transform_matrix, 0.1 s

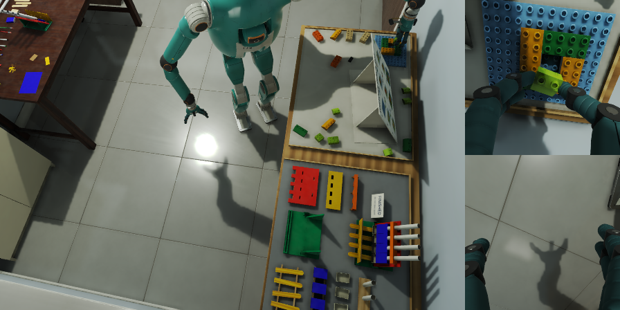R 73 -418 340, 0 -1 -100, 1 100 -1, 126, tips 0 -75 146, 12 74 147, -12 74 147. L 351 686 860, 5 -5 -100, -89 44 -7, 31, tips 0 26 146, 12 -15 149, -12 -29 146. Base. Camera 1305 -367 2304, -41 4 -91, 32 94 -10
right matrix: -1.000 0.006 -0.001 0.073 0.006 1.000 -0.006 -0.418 0.000 -0.006 -1.000 0.340; gripper: 0.126; thumb: 0.000 -0.075 0.146; index: 0.012 0.074 0.147; middle: -0.012 0.074 0.147
left matrix: -0.447 -0.893 0.053 0.351 -0.894 0.445 -0.051 0.686 0.021 -0.070 -0.997 0.860; gripper: 0.031; thumb: 0.000 0.026 0.146; index: 0.012 -0.015 0.149; middle: -0.012 -0.029 0.146
base: 0.000 0.000 0.000

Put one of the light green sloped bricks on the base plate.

right matrix: -1.000 0.006 0.000 0.073 0.006 1.000 -0.006 -0.419 0.000 -0.006 -1.000 0.340
left matrix: -0.302 -0.951 0.072 0.350 -0.953 0.300 -0.037 0.734 0.013 -0.080 -0.997 0.852; gripper: 0.016; thumb: 0.000 0.012 0.141; index: 0.012 0.004 0.141
